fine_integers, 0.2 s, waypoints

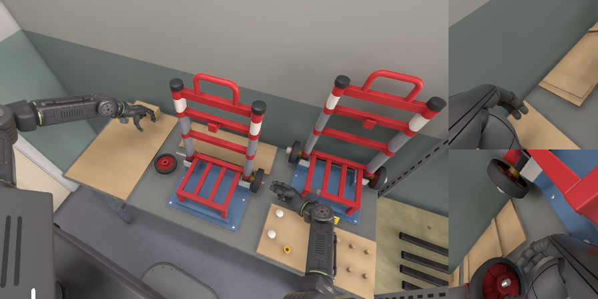R 586 -202 84, -7 100 -5, 72 2 -70, 39, tips 12 14 104, 20 65 105, 5 65 105, -8 34 56, -18 33 50. L 580 361 131, 0 -17 -99, -99 16 -3, 51, tips 13 -7 104, 20 -71 106, 5 -72 105, -9 -34 55, -18 -33 50. Base. Camera 162 -223 890, 50 27 -83, 47 -88 0
58562,-20213,8444,-14960,-6915,-5586,3906,1250,1362,10432,2048,6521,10510,537,6535,10510,-800,3364,5583,-1758,3321,4968,58017,36143,13070,19567,-23058,1955,5118,1271,-750,10447,1964,-7083,10552,514,-7172,10490,-864,-3383,5503,-1764,-3289,4989,0,0,0

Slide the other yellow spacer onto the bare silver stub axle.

57499,-20379,9876,-15565,-8976,-5760,3900,1268,1369,10434,2047,6584,10482,537,6561,10559,-801,3365,5592,-1740,3323,4978,58374,40820,12791,18649,-22895,2098,5113,1286,-796,10424,1966,-7066,10552,490,-7215,10484,-871,-3430,5509,-1731,-3294,5001,1,-4,-3
